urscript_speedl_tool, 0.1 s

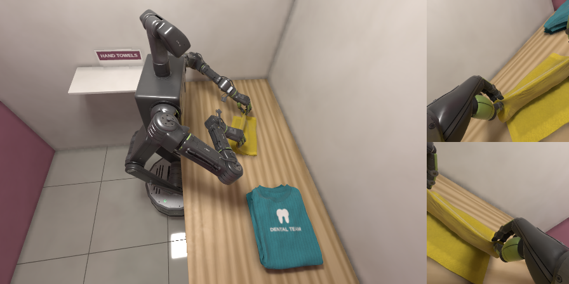R 211 932 652, 30 95 0, 95 -30 -11, 0, tips 15 47 121, 24 59 126, 4 59 126, -13 52 122, -28 53 109. L 269 931 879, 28 95 -12, -91 30 28, 0, tips 16 -43 123, 22 -59 126, 5 -57 126, -13 -50 121, -27 -51 110. Base. Camera 1020, 6 82 57, 100 -7 0

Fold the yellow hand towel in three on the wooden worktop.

speedl(in_tool([-0.004, -0.027, 0.007, -0.30, 0.01, -0.01]), a=5) # right
rq_move(255) # right
set_thumb([0.000, 0.000, 0.000]) # right
set_index([0.000, 0.000, 0.000]) # right
set_middle([0.000, 0.000, 0.000]) # right
set_ring([0.000, 0.000, 0.000]) # right
set_little([0.000, 0.000, 0.000]) # right
speedl(in_tool([-0.003, 0.017, 0.010, 0.28, -0.03, 0.02]), a=5) # left
rq_move(255) # left
set_thumb([0.000, 0.000, 0.000]) # left
set_index([0.000, 0.000, 0.000]) # left
set_middle([0.000, 0.000, 0.000]) # left
set_ring([0.000, 0.000, 0.000]) # left
set_little([0.000, 0.000, 0.000]) # left
set_base([0.000, 0.000, 0.00])
